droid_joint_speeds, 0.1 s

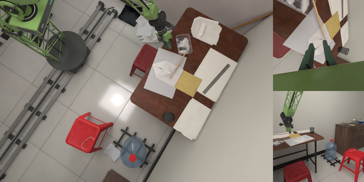R joints -6 59 82 101 -25 20, 1125 11 897, 55 -36 -76, 63 -42 65, 27. Torso joints 712. Base. Camera 1018 -515 1992, -4 14 -99, 97 24 -1

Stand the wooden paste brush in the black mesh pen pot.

[-0.07, 0.44, -0.63, -0.10, -0.42, -0.09, 0.74, 0.001, 0.000, 0.000, 0.00]
